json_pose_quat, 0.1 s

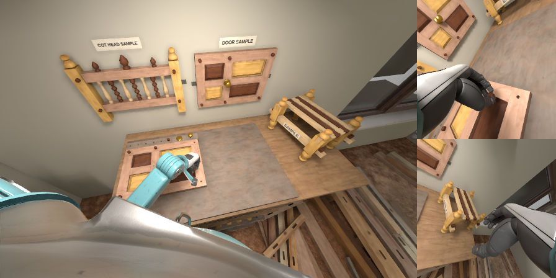R 470 -426 417, 21 -2 -98, 97 -10 21, 58, tips 15 11 125, 21 84 126, 5 84 126. L 366 194 107, 0 1 -100, -100 7 0, 8, tips 15 -35 124, 24 -59 126, 6 -58 125. Base. Head 19 50. Camera 93 25 703, 61 21 -77, 33 -95 0
{"right": {"position": [0.470, -0.426, 0.417], "rotation": [0.079, 0.739, 0.666, 0.070], "gripper": 0.058, "thumb": [0.015, 0.011, 0.125], "index": [0.021, 0.084, 0.126], "middle": [0.005, 0.084, 0.126]}, "left": {"position": [0.366, 0.194, 0.107], "rotation": [0.004, -0.682, 0.731, 0.003], "gripper": 0.008, "thumb": [0.015, -0.035, 0.124], "index": [0.024, -0.059, 0.126], "middle": [0.006, -0.058, 0.125]}, "base": [0.000, 0.000, 0.000], "head": [0.333, 0.874]}

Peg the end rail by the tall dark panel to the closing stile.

{"right": {"thumb": [0.016, 0.011, 0.125]}, "left": {"position": [0.348, 0.158, 0.096], "rotation": [0.004, -0.652, 0.758, 0.002], "gripper": 0.000, "thumb": [0.015, -0.039, 0.123], "index": [0.024, -0.057, 0.125], "middle": [0.006, -0.056, 0.124]}, "head": [0.332, 0.874]}
